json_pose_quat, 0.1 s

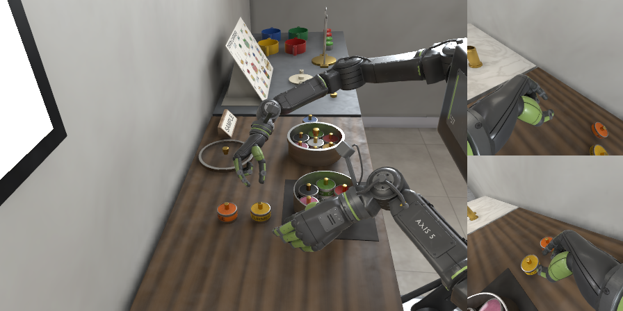R 584 -50 83, -30 66 -69, 91 41 -1, 13, tips 15 27 124, 15 67 126, 6 43 74, -10 40 66, -22 40 59. L 491 240 187, 61 -46 -64, -61 -79 -1, 13, tips 15 -27 124, 15 -66 125, 7 -44 74, -10 -40 66, -21 -39 60. Base. Camera 466 875 778, 15 -83 -54, -99 -13 -7
{"right": {"position": [0.584, -0.050, 0.083], "rotation": [0.333, -0.499, -0.771, -0.212], "gripper": 0.013, "thumb": [0.015, 0.027, 0.124], "index": [0.015, 0.067, 0.126], "middle": [0.006, 0.043, 0.074], "ring": [-0.010, 0.040, 0.066], "little": [-0.022, 0.040, 0.059]}, "left": {"position": [0.491, 0.240, 0.187], "rotation": [0.132, 0.857, -0.293, 0.403], "gripper": 0.013, "thumb": [0.015, -0.027, 0.124], "index": [0.015, -0.066, 0.125], "middle": [0.007, -0.044, 0.074], "ring": [-0.010, -0.040, 0.066], "little": [-0.021, -0.039, 0.060]}, "base": [0.000, 0.000, 0.000]}

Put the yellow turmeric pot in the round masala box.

{"right": {"position": [0.584, -0.047, 0.081], "rotation": [0.332, -0.500, -0.771, -0.212], "index": [0.015, 0.067, 0.125], "middle": [0.006, 0.044, 0.074], "ring": [-0.010, 0.041, 0.065]}, "left": {"position": [0.491, 0.240, 0.186], "rotation": [0.132, 0.857, -0.293, 0.402]}}
